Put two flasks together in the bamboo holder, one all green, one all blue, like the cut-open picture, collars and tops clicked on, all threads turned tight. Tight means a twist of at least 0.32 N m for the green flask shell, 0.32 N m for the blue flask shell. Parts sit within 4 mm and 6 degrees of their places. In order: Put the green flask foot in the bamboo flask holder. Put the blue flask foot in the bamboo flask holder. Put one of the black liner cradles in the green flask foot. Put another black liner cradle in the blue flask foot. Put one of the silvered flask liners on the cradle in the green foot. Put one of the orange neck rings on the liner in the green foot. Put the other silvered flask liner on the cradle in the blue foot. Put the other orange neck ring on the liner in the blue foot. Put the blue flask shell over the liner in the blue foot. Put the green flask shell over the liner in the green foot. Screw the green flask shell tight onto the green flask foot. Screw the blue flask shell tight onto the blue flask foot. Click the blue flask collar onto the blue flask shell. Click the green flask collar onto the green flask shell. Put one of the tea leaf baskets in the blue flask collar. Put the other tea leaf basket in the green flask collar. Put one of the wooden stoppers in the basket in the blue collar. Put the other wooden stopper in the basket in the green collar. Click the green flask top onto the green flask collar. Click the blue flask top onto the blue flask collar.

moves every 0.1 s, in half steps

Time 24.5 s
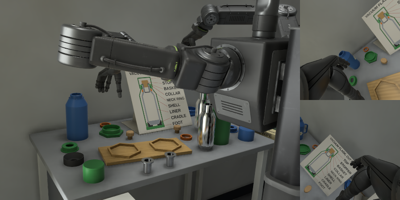C515 R544533590500600500437500578081t513490603i518589604m503590605r489590602l476588586e635490569 L468560517500600500563500422081t513510603i518411604m503410605r489410602l476412586e461511425

R502498498 L502498498
hold
Li501500500r500509501l500502501
Lm501500500r500536496l502520506
Li502500500m502500500r502554473l505545497
Lr502544457l506551473
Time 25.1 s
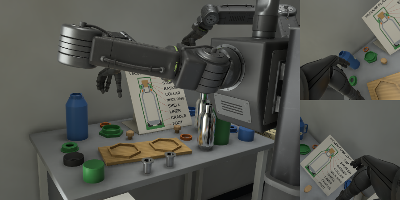C515 R544533590500600500437500578081t513490603i518589604m503590605r489590602l476588586e635490569 L468560517500600500563500422081t513510603i519411604m504410605r489435602l478425591e461511425

Lr502520462l504532460
Ll501510469
Ll500500488
Lr500499496l500500496
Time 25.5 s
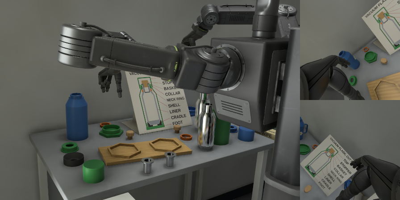C515 R544533590500600500437500578081t513490603i518589604m503590605r489590602l476588586e635490569 L468560517500600500563500422081t513511603i520411604m505410605r491467559l482468552e461511425

hold
Ri501500500r500491501l500498501
Rm501500500r500464495l502480506
Ri502500500m502500500r502446473l505455497
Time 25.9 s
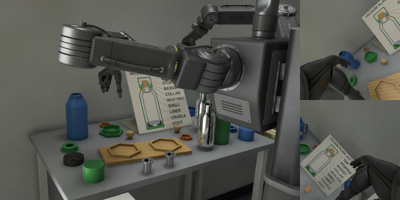C515 R544533590500600500437500578081t513490603i518589604m503590605r489584603l476586587e635490569 L468560517500600500563500422081t513511603i520411604m505410605r491466556l482468550e461511425

Rr502457456l506449473
Rl503468461
Rl502490471
Rl500500486
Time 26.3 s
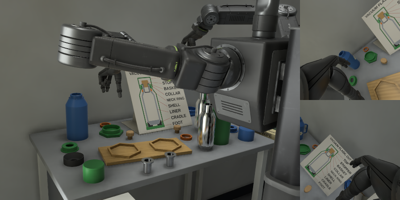C515 R544533590500600500437500578081t513489603i520589604m505590605r491533560l482532555e635490569 L468560517500600500563500422081t513511603i520411604m505410605r492466556l482468550e461511425

Rr500501496
R507510507l500501498 L499508508500502500500
R516524520500502500500l500500499 L497520526500506500500
R532550542500506500500 L494542552500512500500
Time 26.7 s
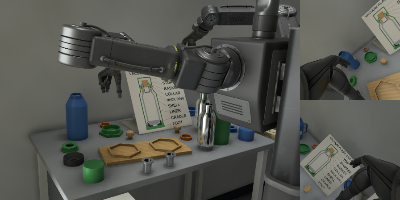C515 R544534590500600500437500578081t513489603i520589604m505590605r491534556l482533551e635491569 L468561517500600500562500422081t513511603i520411604m505410605r492466556l482468550e461511427

R545574565500510500500 L489562579500518500500
R558594583500512500500 L487578601502522500500
R566606594500512500500e539558510 L486590615502524500500
R566612598500512500500e535562510 L485596621502526502500
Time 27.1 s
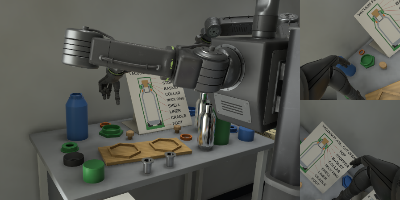C515 R551545601500600499441500581081t513489603i520589604m505590605r491534556l482532550e641499571 L466570530501600499555499416081t513511603i520411604m505410605r492466556l482468550e460515440

R562616599502512500500e525568513 L485598623502528502500e515540620
R551618602502514500500 L485598623504528502500e523548625
R539618607502514500500 L483598623504528502500e531554624
R524618611502514500500 L483596619504526500500
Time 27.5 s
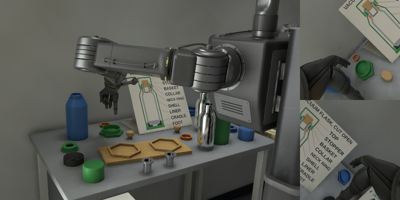C515 R560566619500600499448501585081t513489603i520589604m505590605r491534556l482532550e643509573 L463588552500600499540499408081t513511603i520411604m505410605r492466556l482468550e463521459

R508618613502514500500 L484594611504524500500
R498616614502514500500 L489584585504518502500
R490616614502512500500 L492572553504512502500
R486614609504512500500 L497552524
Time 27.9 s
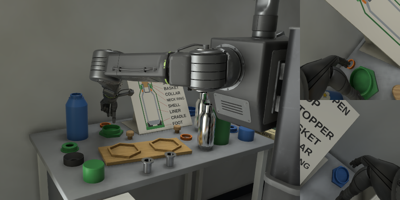C515 R562583636500600498453502588081t513489603i520589604m505590605r491534556l482532550e632517578 L461601567501600499530499405081t513511603i520411604m505410605r492466556l482468550e470532475

R487610603504512500500
R487598579 L500512500
R491582549504506502500
R496556522
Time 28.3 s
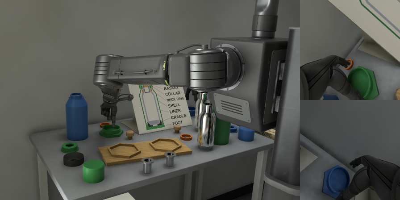C515 R560602652501600498458502591081t513489603i520589604m505590605r491534556l482532550e617530579 L461606569500600500528500404081t513511603i520411604m505410605r492466556l482468550e472535476

R497530506
hold
hold
hold
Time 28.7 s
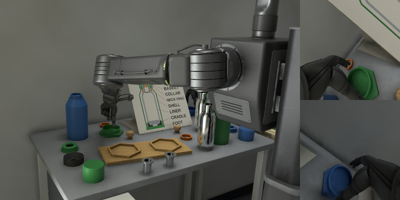C515 R560606653500600500459500591081t513489603i520589604m505590605r491534556l482532550e614533579 L461606569500600500528500404081t513511603i520411604m505410605r492466556l482468550e472535476

hold
hold
hold
R501496494e490494501 L502496496
R501494494e492494501 L503496494
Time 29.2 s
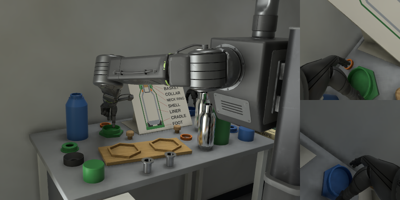C515 R560606653500600500459500591081t513489603i520589604m505590605r491534556l482532550e614533579 L461606569500600500528500404081t513511603i520411604m505410605r492466556l482468550e472535476

hold
hold
hold
hold
R499508494 L500510496
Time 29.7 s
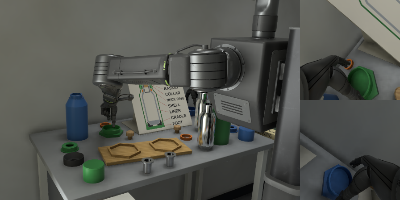C515 R559606653500600500459500591081t513489603i520589604m505590605r491534556l482532550e614532579 L461606569500600500528500404081t513511603i520411604m505410605r492466556l482468550e471534476

R499520494 L500520496
R498530496 L500532496
R498532496 L500534496
R500524496 L500526496
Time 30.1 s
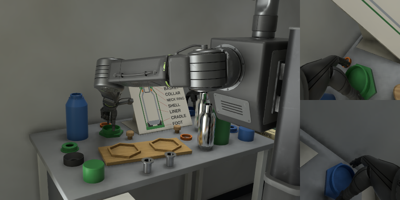C515 R559611653500600500459500591081t513489603i520589604m505590605r491534556l482532550e612535578 L461611568500600500528500404081t513511603i520411604m505410605r492466556l482468550e472537477

R500512496
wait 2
R500498496
L502498498
Rt500505501i500492501m500494500 L502500498t500495501i500508501m500506500
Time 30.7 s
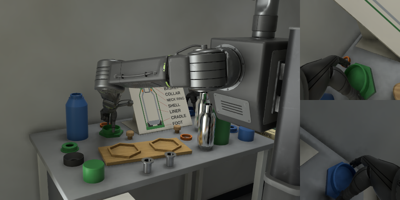C515 R559612653500600500459500591081t513490603i520589604m505589605r491534556l482532550e611537578 L461612568500600500528500404081t513510603i520411604m505411605r492466556l482468550e473538477

R500500496t500511501i500486501m500489500 L502502498t500489501i500514501m500511500
R500502496500502498500t500512501i500486501m500488500 Lt500488501i500514501m500512500
Rt500502501i500501500m500488500 L500502496t500499500i500499500
Rt500508502i500497501m500499500r500500499 Lt500489502i499503501m500502500r500500499l500499499
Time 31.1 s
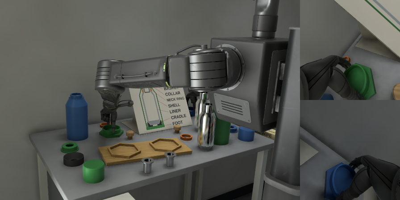C515 R559612653500600500460500592078t512491604i520582605m505580605r491534556l482532550e611537578 L461612568500600500528500404077t513507604i520417605m505418605r492466556l482468550e473539477

Rt501518502i499492501m500496500r500500497l501501498 Lt500481502i499509501m500506500r500500497l501500498
R503488494t501528502i499488501m500493500 L502486496t500473502i499513501m500509500l501500498
R503464494t501527502m500490500 L503462492m500511500l501500498e491472493
R512430481500498504500i499487501m500489500r500500498l501500498 L511434469500506500500t501474501i499513501m500512500r500500498l501500498e472450465
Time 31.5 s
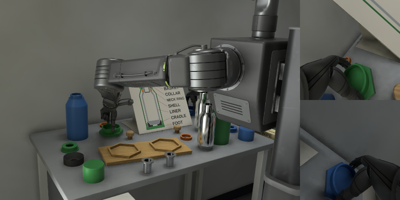C515 R559610653500600500460501592075t513495604i520582605m505582605r491534553l482533548e611536578 L461610568500600500528500404075t512505604i520418605m505417605r492466553l482467548e472537476

R529398453497498512500r500500498 L526416424500516500500r500500498l501500498e450436420
R543378422494496515500r500500498l500500498 L541412382500526500500r500500498l500500498e440430383
R547372396492498515500r500500498l500500498 L552418351500534498500
R537374379 L558440335500538498500i499514501r500500498l500500498
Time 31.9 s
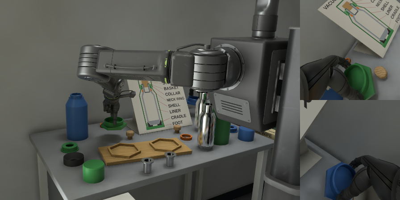C515 R565592642493600498459499591075t513495604i520582605m505582605r492534551l482533546e630522578 L467597551499600501515501401075t512505604i520418605m505417605r492467551l482467546e464527461

R522380370495500506500r500500498l500500498 L561470329498540498500
R496384367 L563500330498540498500
R468388370498498502500t501525501r500501498l500501498e540456480 L560526333498538498500t502475501r500499498l500499499e493504358
R439394379498494502500 L554540357498534498500e502508384
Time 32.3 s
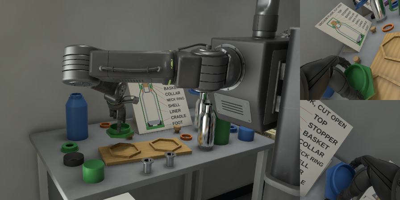C515 R565576624491600497459499591075t513494604i520582605m505582605r492534549l482534544e646515574 L475596528499600501496501400075t512505604i520418605m505417605r492466549l482467544e459525436

R409402392496488504500 L540548394498524498500
R388420397496482504500 L525542434498516498500
R374442398496478504500r500501499l500501499 L514532467
R375472390496478504500e406466514 L507518487
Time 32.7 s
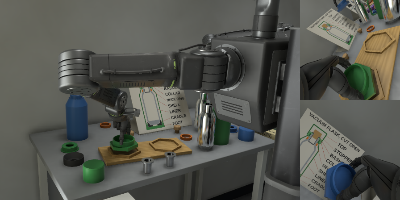C515 R549563608490599495452500588075t513495604i520582605m505582605r492535548l482535543e639508575 L479603514499600501485501401075t513505604i520418605m505417605r492466548l482466544e460527425

R380502379498476502500e400476513
R397530368500478502500e402486510
R417552358500478500500 L502500498
R439566355500482500500
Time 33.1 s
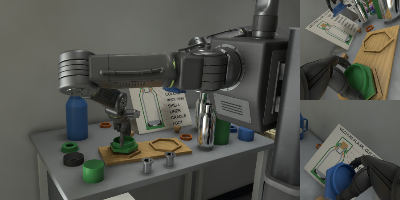C515 R531565588490599493441500581075t513495604i520582605m505582605r492536547l482535542e623504576 L480604514500600500485500401075t513505604i520418605m505417605r492466548l482466544e460527425

R456576350500484498500
R468580348502486498500e405526500
R474584348502488496500
R476586349505490494500
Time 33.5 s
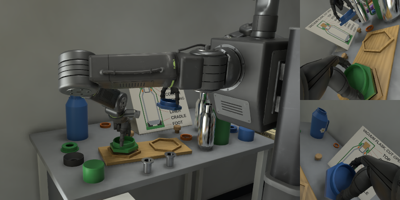C515 R523580561493600494435500576075t513495604i520582605m505582605r492536547l482535542e608508577 L480604514500600500485500401075t513505604i520418605m505417605r492466548l482466544e460527425

R478590349507492493500e368546476
R480590351507494493500e352534456
R481588355507494491500e340516433
R485580378507496493500e359516429
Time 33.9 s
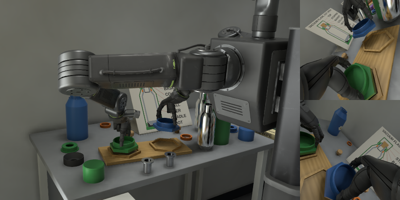C515 R520595538498600498432500573075t513495604i520582605m505582605r492536547l482535542e586514571 L480604514500600500485500401075t513505604i520418605m505417605r492466548l482466544e460527425

R491570413e398528441 L502498498
R497554449e442532464
R502534478502500498500
Rt500524502i500486502m499489500r500501499
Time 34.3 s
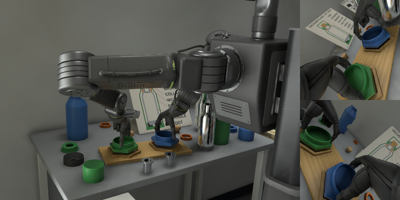C515 R519603529500600500432500573075t513495604i520582605m505582605r492536547l482535542e573518564 L480604514500600500485500401075t513505604i520418605m505417605r492466548l482466544e460527425

R502506498
R502502498
hold
hold
hold
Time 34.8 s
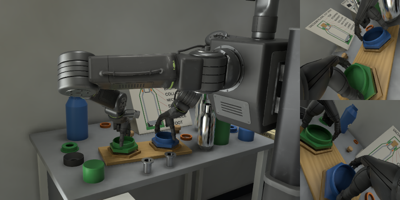C515 R519604529501600500432500573075t512494604i520582605m505582605r492536547l482535542e572518563 L480604513500600500485500401075t513505604i520418605m505417605r492466548l482466544e460527425

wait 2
R504500502 L504498500t500475501i498514501r500499499l500499499
Rt502525502i499487501 L504498502
hold
R504498502
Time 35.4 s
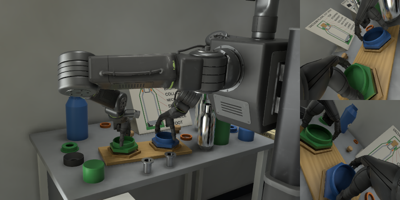C515 R519604529500600500432500573075t512494604i520582605m505582605r492536547l482535542e572519563 L480604514500600500485500401075t513505604i520418605m505417605r492465547l482465543e460528425

hold
hold
hold
R502506502498502500500 L506508499500498504500
R502516504 L508516499499496506500
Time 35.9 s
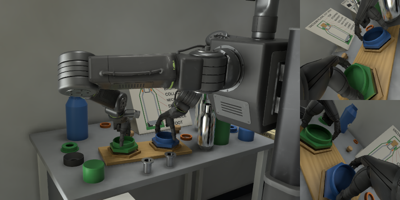C515 R519604530501600500432500573075t512494604i520582605m505582605r492536547l482535542e572519564 L480604514500600500485500401075t513505604i520418605m505417605r492465547l482465543e460528426

R502522502 L508522499
R502524500498502500500 L506524499
R502516500 L504516500
hold
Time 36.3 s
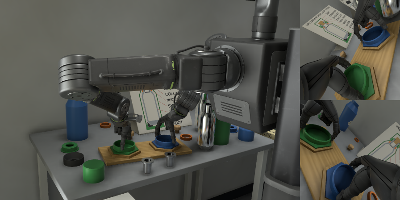C515 R519608530501600499433501574075t513494604i520582605m505582605r492536547l482535542e572522564 L480608514498600500487499401075t513505604i520418605m505417605r492465547l482465543e460530427

R502502500500500500500 L502502500
hold
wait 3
R502500498500498500500t500512502i500493501m500495500 L502498500500498500500t500488501i499507501m500506500
R502500500500496500500t500501500i501500500m500500501 L502498500500496500500t499500500i500501500m500501500
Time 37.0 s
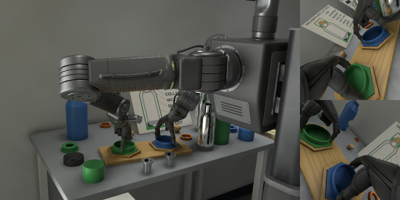C515 R519608530501600499433502574075t513494604i520582605m505582605r492536547l482535542e572522564 L480608514497600500487500401075t513506604i520418605m505417605r492465547l482465543e460530427

Rt500499500i500501500m500501500 Lt500501500i500499500m500499500
R504496500t500499500i500502500m500502500 L502494498t500501500i500498500m500498500
R508476503t500499500i500502500m500502500 L494476495t500501500i500497500m500497500
R513450511500498500500t500498500i500502500m500503500e521458512 L477456489t500501500i500497500m500497500e500470480
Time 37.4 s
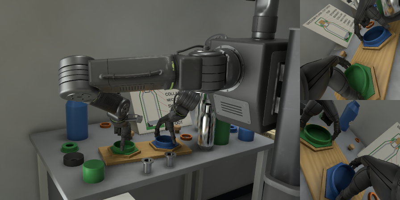C515 R519608530501600499432502573080t512491604i520584605m505584606r492536547l482535542e572521564 L480607514498600500488500401080t512508604i520416605m505415605r492465547l482465543e460530426

R530422537500496500500t500498499i500505499m500506500r500499503l500499503e553432528 L435448473t500503499i500494499m500495500r500501503l500500502
R551404566500494500500e592412542 L390456454500500498500i500496499l500501503
R569394590500494500500r500498506l501498505e630404548 L356472440500498498500r500501506l500502505
R578390601500494500500r500499503l500499502e654404543 L340486437
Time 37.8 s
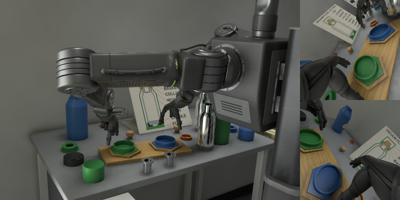C515 R525594539501600499430501571081t513490603i520589604m505590606r492535550l482534546e584509570 L465601508498600500488499401081t512511603i520411604m505411605r492466551l482466546e462525418

R579386603500492500500r500500503l501498503 L338502434500498498500l500500503
R581384603500492500500r500500502e688442524 L348516437r500500503l501500502
R581384605500492500500e696464511 L387536452502500498500l501500502
R581386605500492500500r500500502l500500501e695494501 L431546470
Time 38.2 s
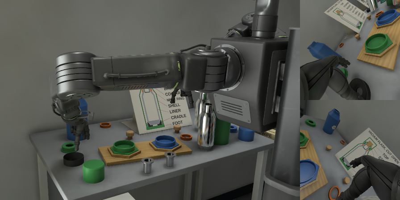C515 R536578553501600499427501568081t512489603i520589604m505590606r492534553l482532548e613498574 L443602499500600500489500401081t512511603i520410604m505410605r492466555l482467549e463527414

R581390603500492500500e680506487 L467538486
R576396597502492500500r500500501 L488522495
R564414579r500499501l500501501 L498508498
R546436557500496500500
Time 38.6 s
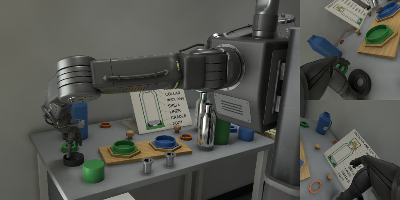C515 R549560571500600500424500565081t512489603i520589604m505590606r492534555l482532549e640499572 L437608497500600501489501401081t512511603i520410604m505410605r492466556l482467550e462529416

R528462535
R514480518500498500500
hold
hold
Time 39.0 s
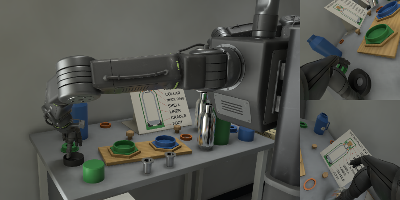C515 R553555575500600499423501564081t512489603i520589604m505590606r492534556l482533550e646500570 L437608497500600501489501401081t512511603i520410604m505410605r492466556l482467550e462529416

hold
hold
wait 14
L502508500
L502518500
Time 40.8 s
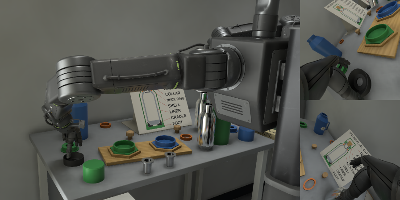C515 R553555575500600500423501564081t512489603i520589604m505590606r492534556l482533550e646500570 L437608497500600501489501401081t512511603i520410604m505410605r492466556l482467550e462529416

L502528500
L502530498
L502524498
hold
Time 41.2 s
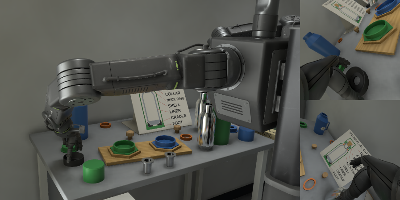C515 R553555575500600500423501564081t512489603i520589604m505590606r492534556l482533550e646500570 L437613497500600500489500401081t512511603i520410604m505410605r492466556l482467550e462531417

hold
hold
hold
L502498500498500500500
hold
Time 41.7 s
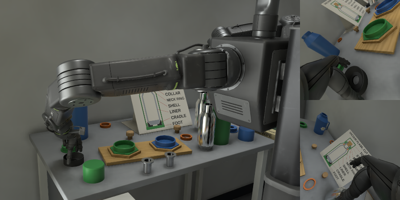C515 R553555575500600500423501564081t512489603i520589604m505590606r492534556l482533550e646500570 L437614497500600500489500401081t512511603i520410604m505410605r492466556l482467550e462532418

hold
hold
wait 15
L500502498t500488502i500510501m500506500
Lt500482502i500516501m500512500
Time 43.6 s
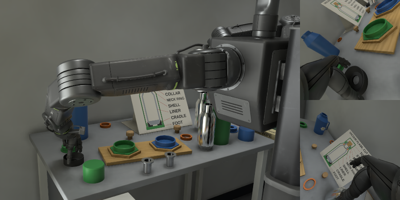C515 R553555575500600500423501564081t512489603i520589604m505590606r492534556l482533550e646500570 L437614497500600500489500401081t512509603i520413604m505412605r492466556l482467550e462532418

L502504500t500483501i500515501m500512500
L502502500t500488500i500513500m500512500
Lt500498500i500503500m500501500
Lt501492501i499505501m500502500r500500499l500500499
Lt501485501i499507501m500504500r500500497l500500498
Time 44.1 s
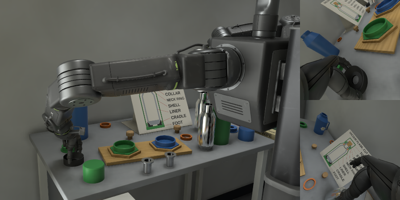C515 R553555575500600500423500564081t512489603i520589604m505590606r492534556l482533550e646500570 L437614497500600500489500401065t512500604i520422605m505421605r492466555l482467550e462532418

L502496498t501480500i499509501m500507500
L502478498l501500498
L510456503t501482500i499510501r500500498l501500498
L535430514t501483500r500500498
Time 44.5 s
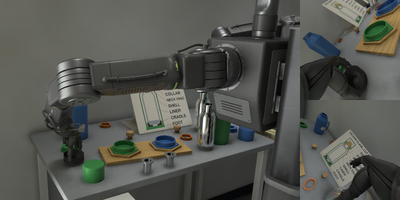C515 R553555575500600500423501564081t512489603i520589604m505590606r492534556l482533550e646500570 L437610497500600500489500401064t512498605i520422605m505421605r492466552l483467547e462531417

L568416525i499511500r500500498l500500498
L598414539
Re498498500 L620422545i499510500r500500498l500500498e501462494
L635440553
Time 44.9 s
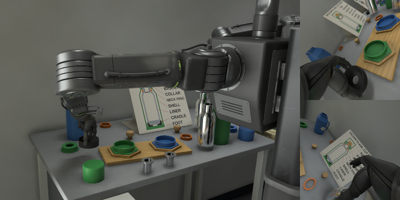C515 R553555575500600500423501564081t512489603i520589604m505590606r492534556l482533550e646500570 L452598503499600500489499401064t512499605i520422605m505421605r492467550l483467545e463525414

L643462556r499500498l500499498
L643486556
L633506551
L603524537r500499499l500499499
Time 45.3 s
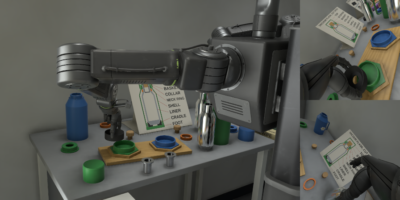C515 R553555575500600500423501564081t512489603i520589604m505590606r492534556l482533550e646500570 L474596512499600499489499401064t512499605i520422605m505421605r491467548l482466543e461522420

L568532523
L537528512
L518518504
L508510501
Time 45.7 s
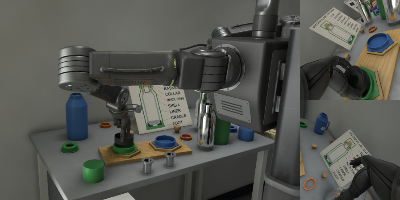C515 R553555575500600500423501564081t512489603i520589604m505590606r492534556l482533550e646500570 L480600514500600499489499401064t512499605i520422605m505421605r492466548l482465543e460525425

Lr500499499
hold
L500500498
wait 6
L500498498
hold
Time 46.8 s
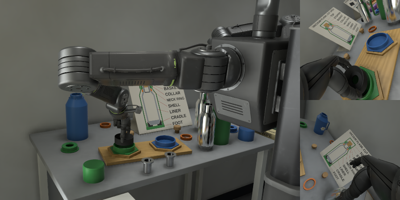C515 R553555575500600500423501564081t512489603i520589604m505590606r492534556l482533550e646500570 L480600514500600500489500401064t512499605i520422605m505421605r492465547l482465543e460525425

hold
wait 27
L502510496e497496506
L505520494
L504528496
